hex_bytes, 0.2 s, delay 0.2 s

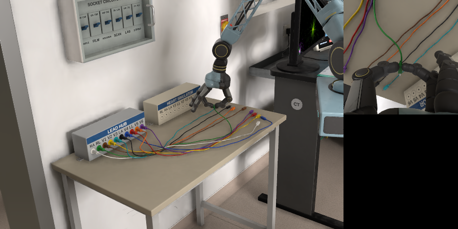R 150 734 1828, -15 99 2, -99 -15 -4, 4, tips 0 -16 157, 30 95 176, 0 12 159, -30 99 175. Base. Camera 799, -2 38 92, 100 6 0

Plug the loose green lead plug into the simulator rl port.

81CA2989E77985E552FFF8008008008008008008008008008007EE807800800800
